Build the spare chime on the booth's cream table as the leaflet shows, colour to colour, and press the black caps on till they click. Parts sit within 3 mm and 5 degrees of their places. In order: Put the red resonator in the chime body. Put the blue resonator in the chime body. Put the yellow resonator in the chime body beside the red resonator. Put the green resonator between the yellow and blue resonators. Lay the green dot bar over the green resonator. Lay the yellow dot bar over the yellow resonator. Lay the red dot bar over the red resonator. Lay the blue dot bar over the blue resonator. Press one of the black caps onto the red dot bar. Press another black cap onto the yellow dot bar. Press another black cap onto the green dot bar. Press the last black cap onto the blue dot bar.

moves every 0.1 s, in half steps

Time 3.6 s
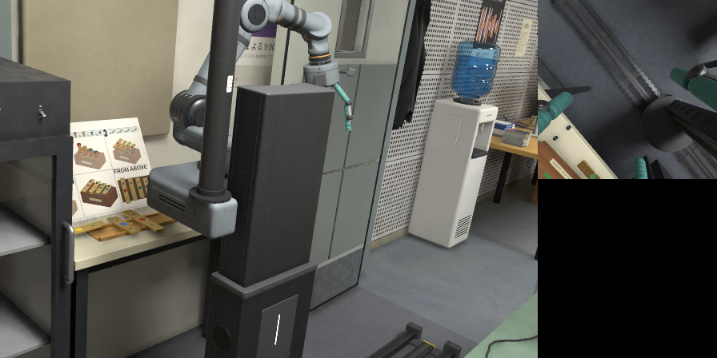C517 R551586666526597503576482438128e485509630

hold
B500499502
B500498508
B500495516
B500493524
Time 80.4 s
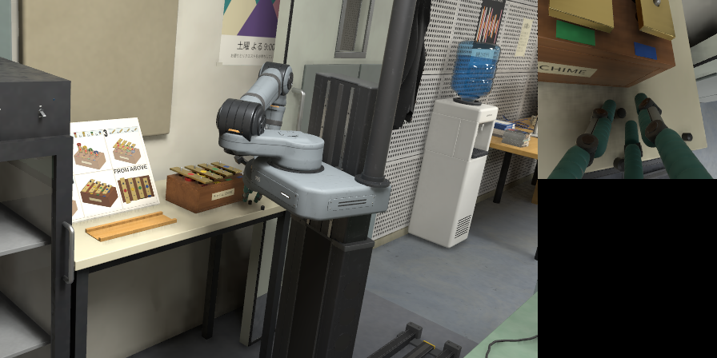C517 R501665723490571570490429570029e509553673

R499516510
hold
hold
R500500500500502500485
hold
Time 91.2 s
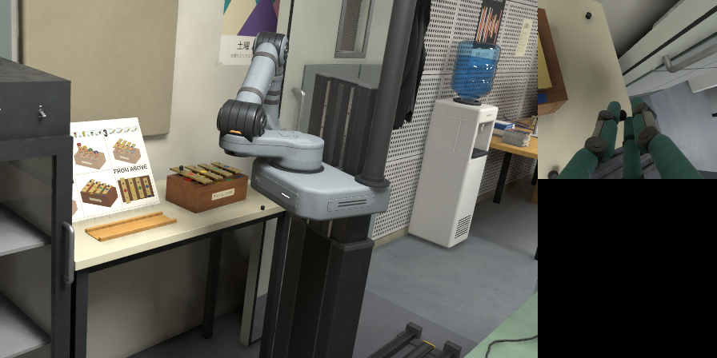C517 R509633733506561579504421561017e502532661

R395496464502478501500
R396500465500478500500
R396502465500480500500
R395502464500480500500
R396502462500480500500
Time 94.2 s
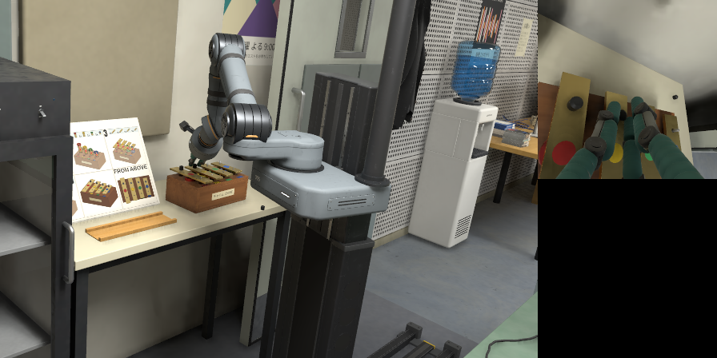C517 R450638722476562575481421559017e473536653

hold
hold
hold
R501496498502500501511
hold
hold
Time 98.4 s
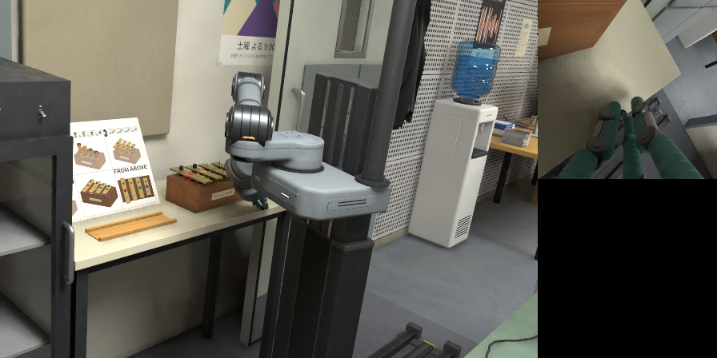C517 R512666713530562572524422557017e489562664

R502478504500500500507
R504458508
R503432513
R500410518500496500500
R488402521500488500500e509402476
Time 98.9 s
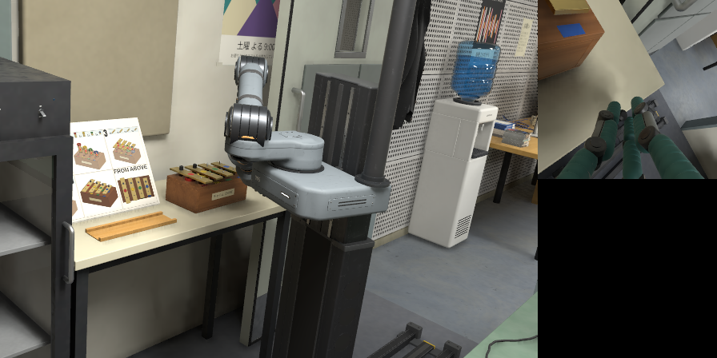C517 R512652715529562573523422558017e491547660

R471408522500482500500
R449432523500472500500
R435456518500466500500
R427476515500462500500
R424490512502462501500
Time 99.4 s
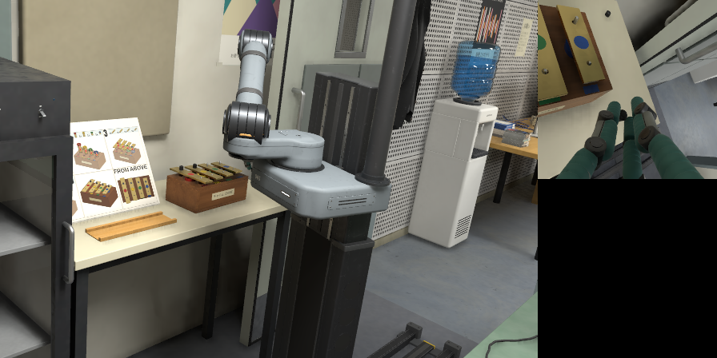C517 R498635720509563577506422562017e492531654

R426496511502462501500
R426498511500462500500
R426498511500460500500
R426498511502460501500
R427498509500462503500
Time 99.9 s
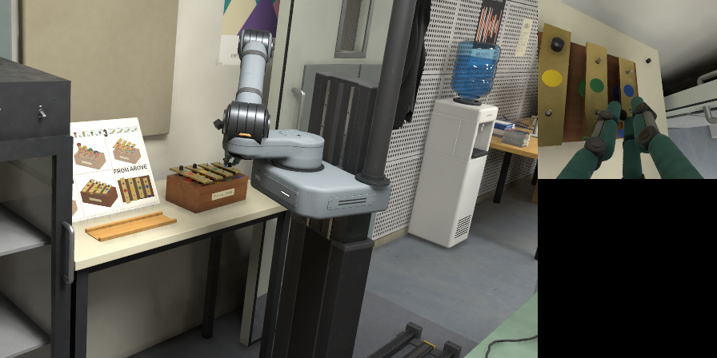C517 R480634723484562577486422561017e492531654

R431498507499466502500
R444500508500470500500
R460500508500478500500
R477500502499488502500
hold
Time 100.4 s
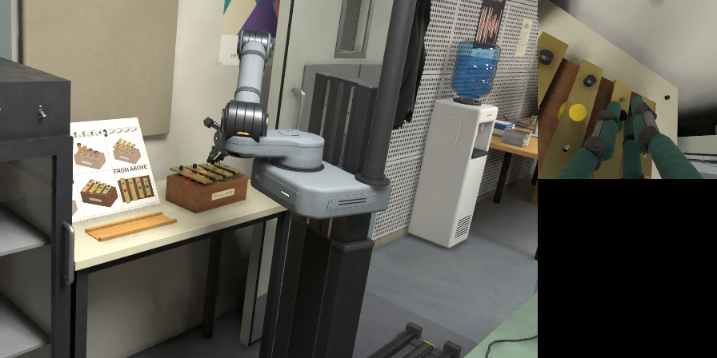C517 R464634725464563569471422556017e491531657

hold
hold
R490500518502500501490
R480502533
R478504536
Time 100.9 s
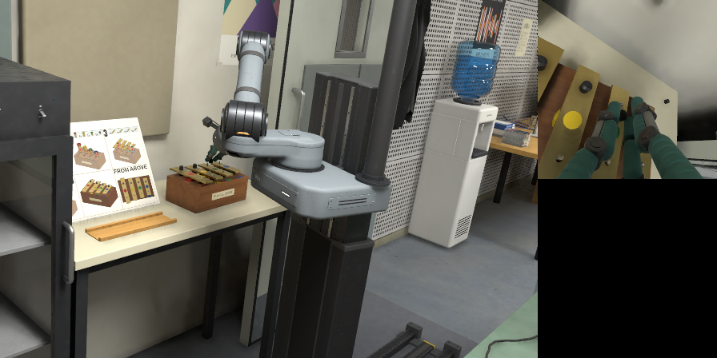C517 R462634728463562569471422555017e490532659

R483506530
R491510516
R499516504
R500520500
R500526500
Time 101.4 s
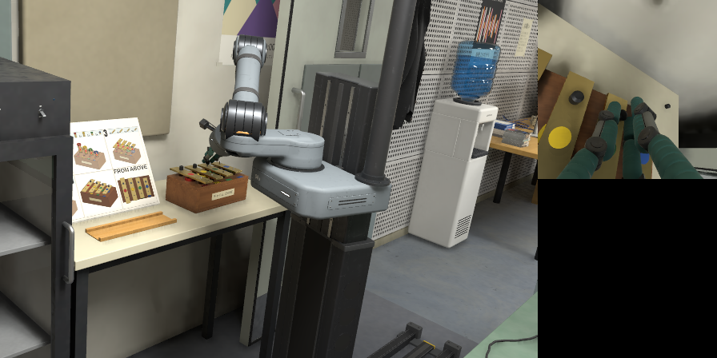C517 R460637732463562569471421555016e488536662

R500528500
R501532498
R501524498494502498500
R501512498493502496509
R501504498
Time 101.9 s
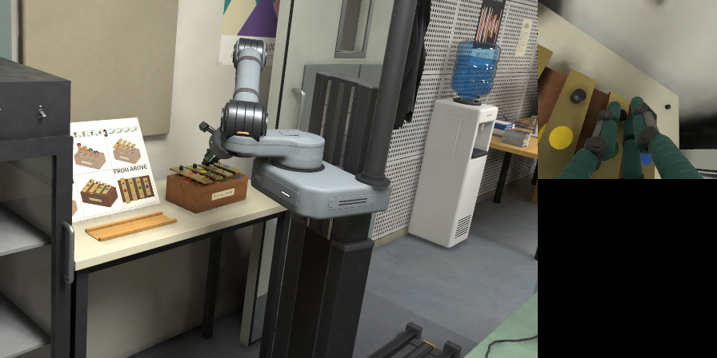C517 R460639732463561570471421553017e488538663

R501496498
R501494498
hold
hold
R501494498500500500511
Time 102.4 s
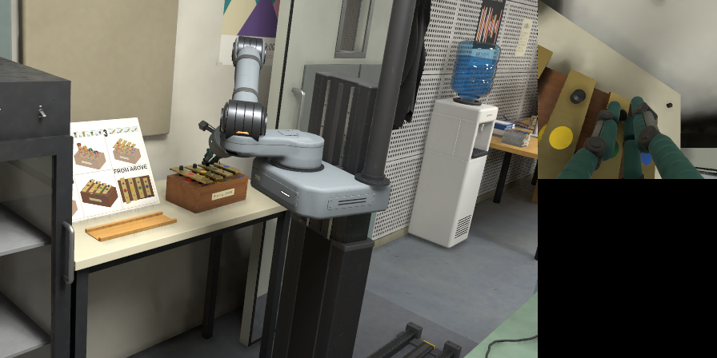C517 R460639732464562569471422555017e488537662

hold
hold
hold
hold
hold
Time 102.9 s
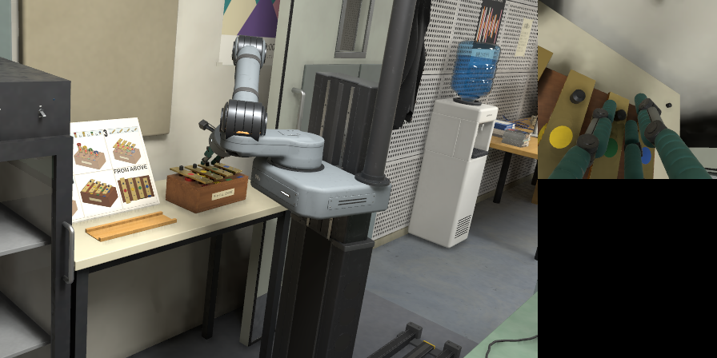C517 R460638732464562569471422555028e488536662

R496494507
R490484518
R492482540502500501511
R502486567
R515496585502500501500
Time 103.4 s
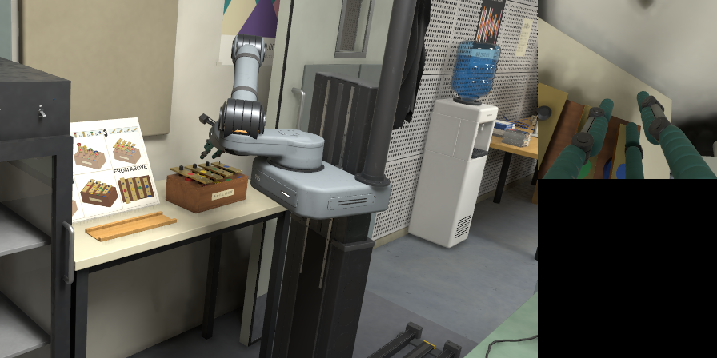C517 R459635743463562570471421554039e487536665

R524504596502500501500
R530508598503500503500
R533510598503500503500
R533512598506500502500
R531518597
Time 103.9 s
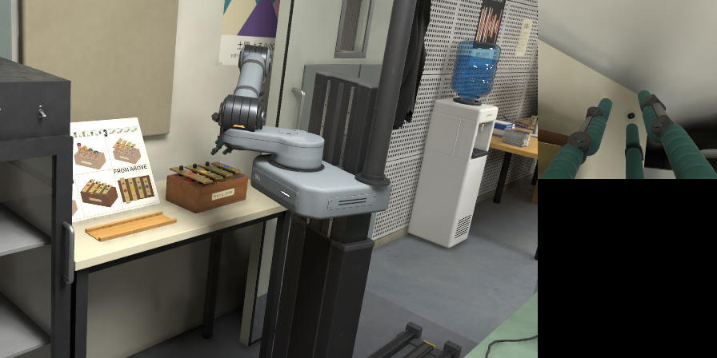C517 R467638771463559571472419552040e492544683

R528532591503500503500
R526548584503500503500
R522566568504500501500
R515580547
R509580526
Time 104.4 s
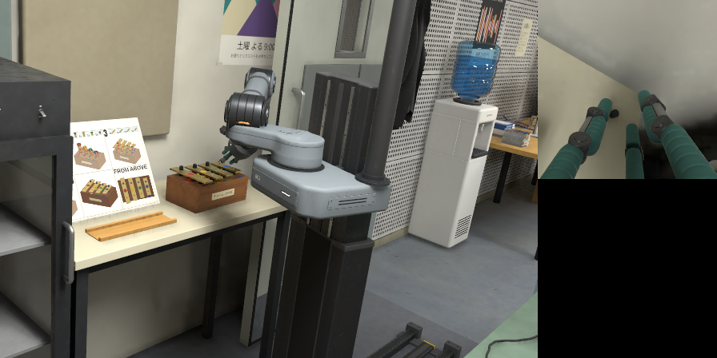C517 R472652788462558572473418551039e498562700

R504566511
R500542503
R498518499
R501504498
hold
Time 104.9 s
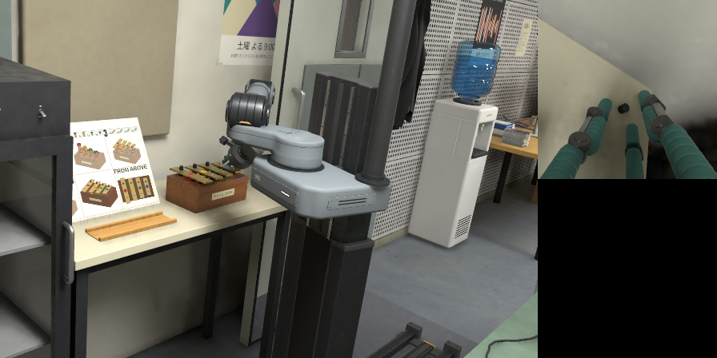C517 R473662790462557573473418550039e498571702

hold
R497508519500500500490
R493518536
R492524535
R492522522
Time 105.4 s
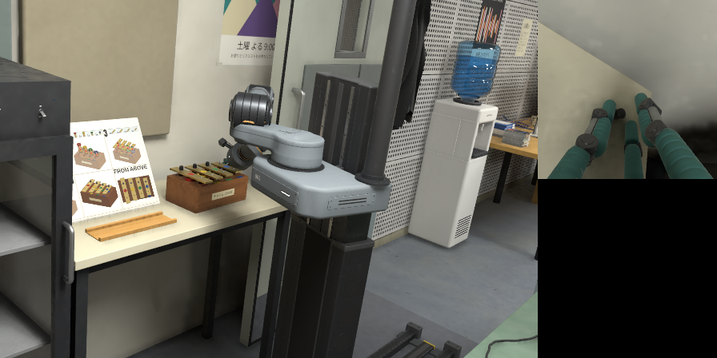C517 R472665796462557573473418551029e498576706

R495512509
hold
hold
R500500500502500501484
hold
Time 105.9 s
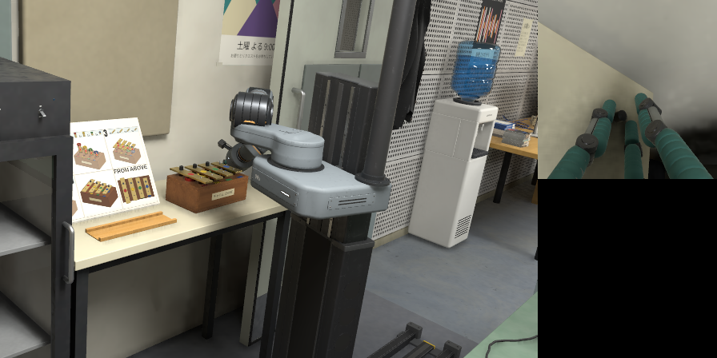C517 R471666797462557573474418550028e498578707

hold
hold
hold
hold
R500498500
R500480500498500499507
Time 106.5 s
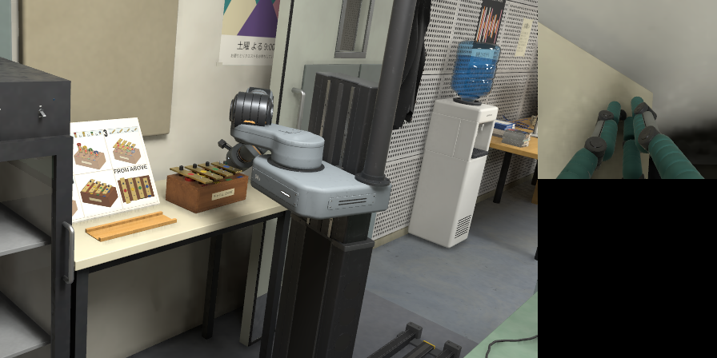C517 R471666797462556573474417550017e498578707

R500458500
R500430500
R500410497
R500400487
R500402472e497414463
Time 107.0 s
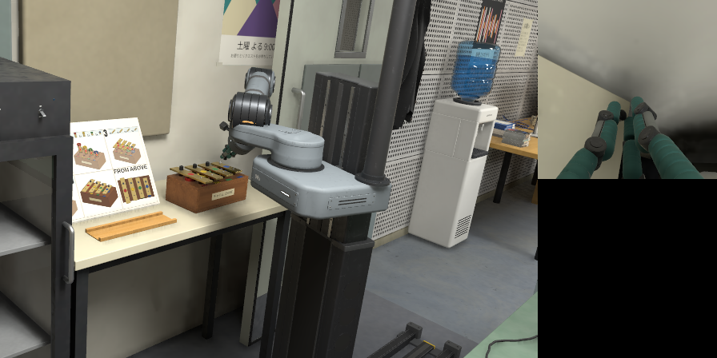C517 R471647796462557573473418550017e497559704

R502416447e497420445
R503434424e497428438
R503458409e499440436
R503480400
R504494396
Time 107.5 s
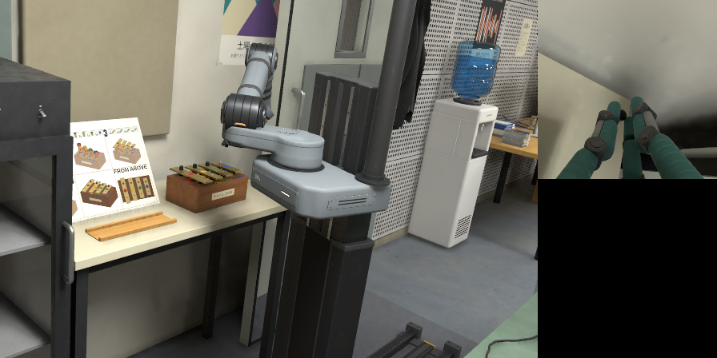C517 R473631775462557573473418550017e497541687

R503500393
R505502392
R506502393
R504502396
R503504403
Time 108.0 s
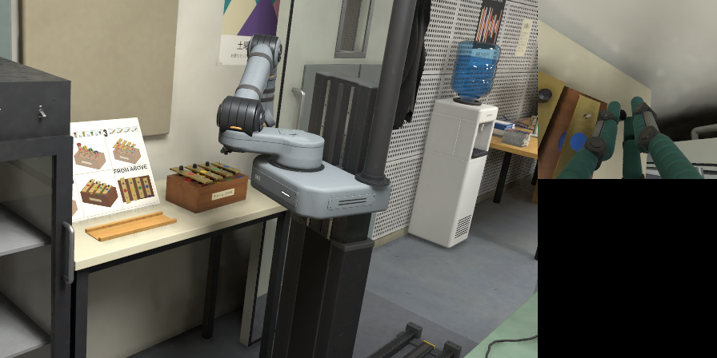C517 R474631746462557573473418550017e499534670

R502516429
R502528457
R501522483
R500508494
hold
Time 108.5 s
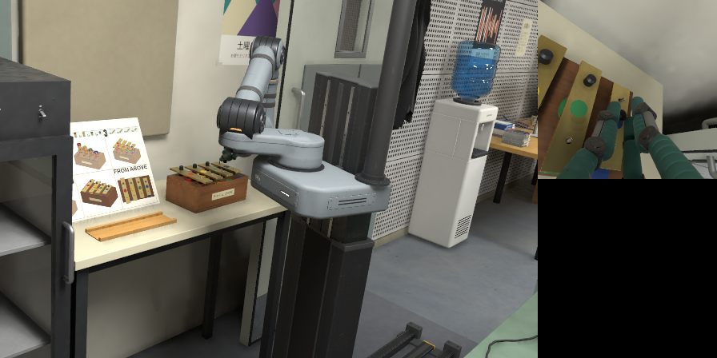C517 R475635735462557573473418550017e500535667

hold
hold
R489500517500500500490
R480498533
R478500536
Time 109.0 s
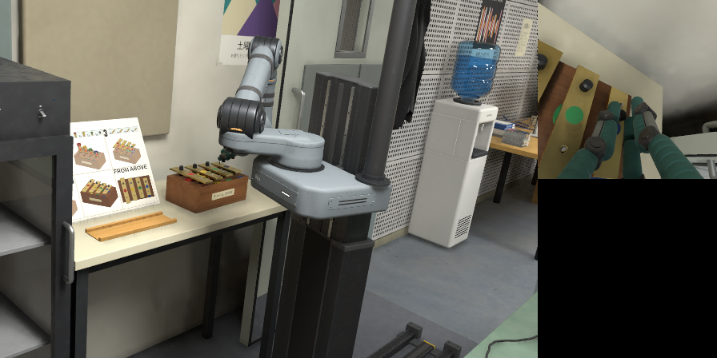C517 R473634738462557573473418550017e498536668

R480504530
R489508517
R498514506
R500522500502500501500
R500526500
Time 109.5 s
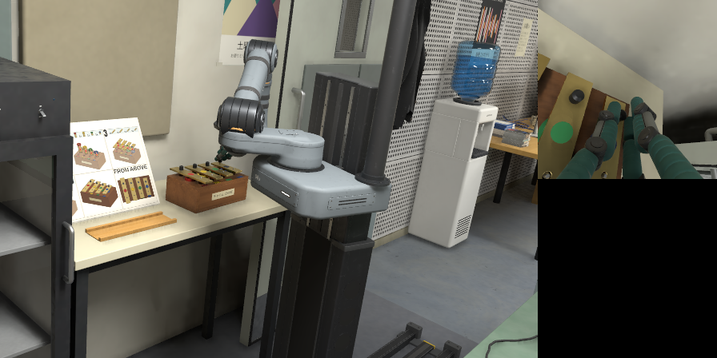C517 R470638743462557573474418550016e496539671

R498528499
R500532497
R500526497
R500514500491502498509
R500504500
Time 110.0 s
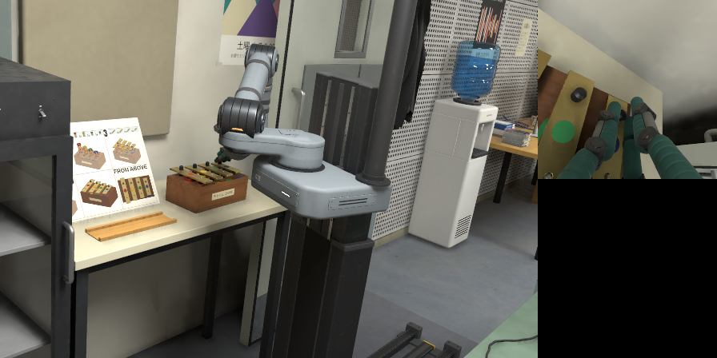C517 R470639743461555574474417548016e497541672

R498498499
R500496497
hold
hold
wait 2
R500496497500500500511
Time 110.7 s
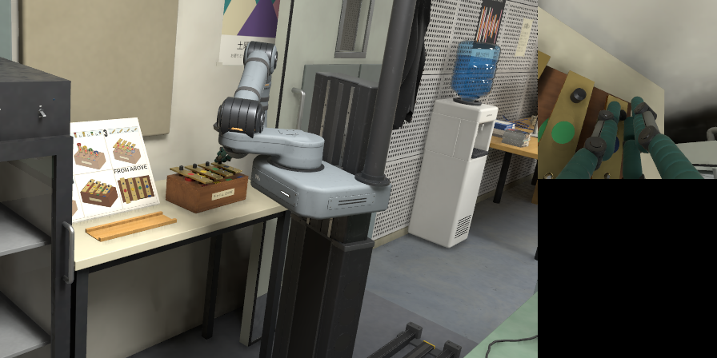C517 R470638743462557573474418551017e496540672

hold
hold
R500498500
hold
hold
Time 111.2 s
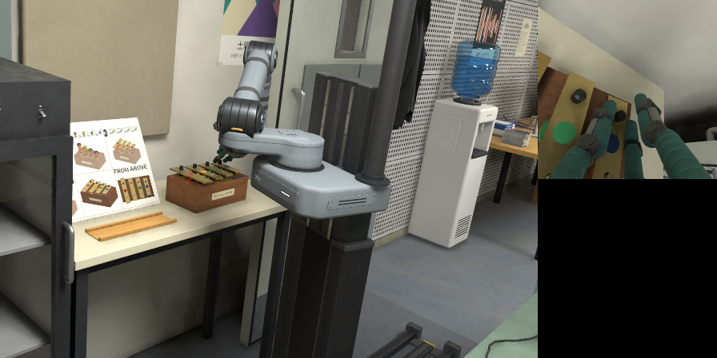C517 R470638742462557573474418551028e496539671

R504496493
R512488479
R520472464500500500540
R527452452500500500540
R529434453500500500540
